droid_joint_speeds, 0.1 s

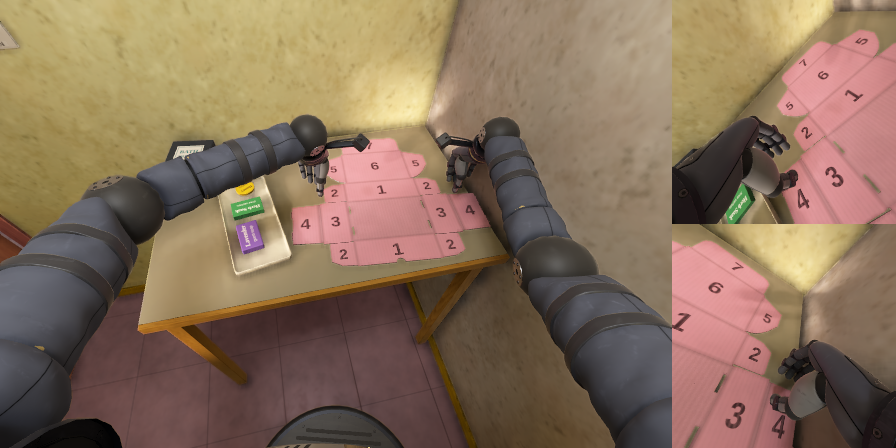R joints 55 11 -13 38 17 -63 -1, 735 -278 857, -14 0 -99, 99 -1 -14, 31, tips 15 24 125, 21 70 126, 4 70 125, -12 71 122, -28 73 109. L joints 69 17 -79 68 45 -69 59, 666 76 893, -13 -1 -99, -99 -7 13, 31, tips 15 -23 124, 21 -70 126, 4 -70 125, -12 -71 122, -28 -73 109. Torso joints 740. Base. Head 3 52. Camera 125 5 1443, 61 4 -79, 6 -100 0

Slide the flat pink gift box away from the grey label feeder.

[-0.02, 0.01, 0.00, 0.03, 0.00, -0.01, 0.01, 0.68, 0.000, 0.000, 0.000, 0.000, 0.000, 0.000, 0.000, 0.000, 0.000, 0.000, 0.000, 0.000, 0.000, 0.000, 0.000, -0.13, 0.02, -0.01, -0.17, -0.06, 0.22, -0.09, 0.67, 0.000, 0.000, 0.000, 0.000, 0.000, 0.000, 0.000, 0.000, 0.000, 0.000, 0.000, 0.000, 0.000, 0.000, 0.000, 0.001, 0.000, 0.000, 0.00, 0.00, 0.00]
